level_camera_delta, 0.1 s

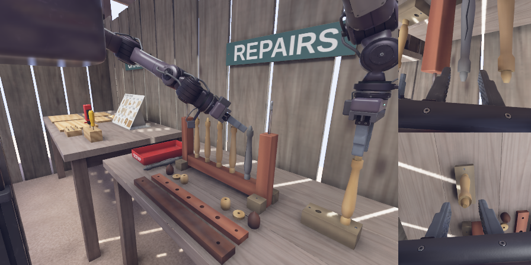R 387 154 449, 0 100 0, -76 0 -65, 40. L 138 143 648, 81 58 9, -10 0 99, 40. Base. Camera 406, 0 25 97, 100 0 0

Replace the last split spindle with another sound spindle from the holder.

R500523500500500500500 L518512502500500500500 B500500500
